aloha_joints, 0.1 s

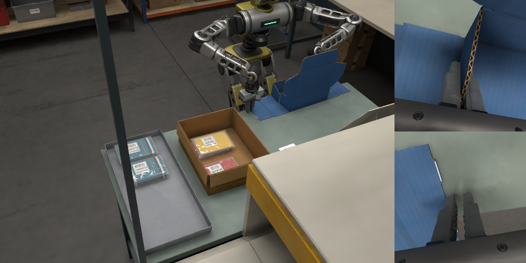R joints 109 57 -124 104 96 -70 42, 432 -290 23, 0 0 -100, 1 -100 0, 10. L joints 89 40 -105 121 50 -75 91, 453 128 22, 50 1 -86, 3 -100 0, 3. Torso joints 325. Base. Camera 1684 -1148 1200, -68 31 -66, 42 91 0
[1.554, 0.703, -1.834, 2.112, 0.872, -1.317, 1.588, 0.02, 1.897, 0.994, -2.156, 1.820, 1.673, -1.226, 0.742, 0.09, 0.325, 0.000, 0.000, 0.000]

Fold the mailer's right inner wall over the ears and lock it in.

[1.538, 0.699, -1.846, 2.103, 0.851, -1.305, 1.596, 0.04, 1.896, 0.989, -2.155, 1.814, 1.676, -1.227, 0.739, 0.00, 0.325, 0.000, 0.000, 0.000]
